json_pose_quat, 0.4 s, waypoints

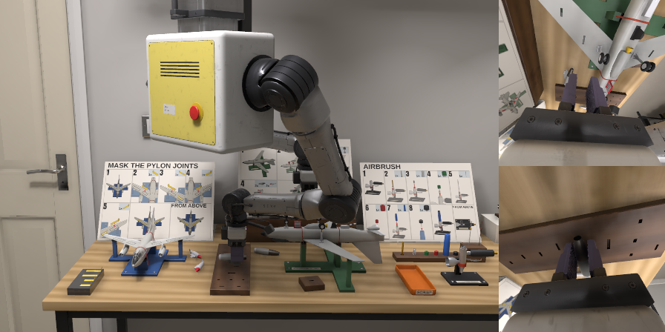R 166 76 54, 0 0 -100, -71 -71 0, 21. L 400 -5 204, 0 0 -100, -70 -71 0, 19. Base. Camera -791 -967 643, 68 70 -21, 72 -69 0
{"right": {"position": [0.166, 0.076, 0.054], "rotation": [0.002, -0.924, 0.381, 0.000], "gripper": 0.021}, "left": {"position": [0.400, -0.005, 0.204], "rotation": [0.001, 0.925, -0.379, 0.002], "gripper": 0.019}, "base": [0.000, 0.000, 0.000]}

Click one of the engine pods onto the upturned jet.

{"right": {"position": [0.227, -0.017, 0.139], "rotation": [0.001, -0.924, 0.382, -0.001], "gripper": 0.000}}
